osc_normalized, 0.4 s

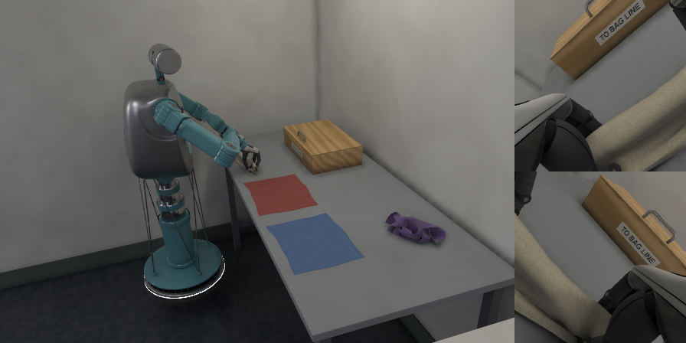R 445 -87 20, -1 0 -100, 98 17 -1, 19, tips 16 17 125, 22 51 126, 4 52 125. L 415 98 27, 0 -1 -100, -98 -17 0, 27, tips 15 -22 123, 21 -63 125, 5 -65 124. Base. Camera 26 -2023 963, 20 87 -44, 96 -26 -8

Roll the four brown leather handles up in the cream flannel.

[0.000, 0.000, 0.000, 0.000, 0.000, 0.000, 0.96, 0.000, 0.000, 0.000, 0.000, 0.000, 0.000, -0.001, -0.007, -0.002, 0.000, 0.000, 0.000, 0.000, 0.000, 0.000, 0.79, 0.002, -0.007, -0.001, 0.000, 0.000, 0.000, 0.000, 0.007, 0.003, 0.000, 0.000, 0.000]
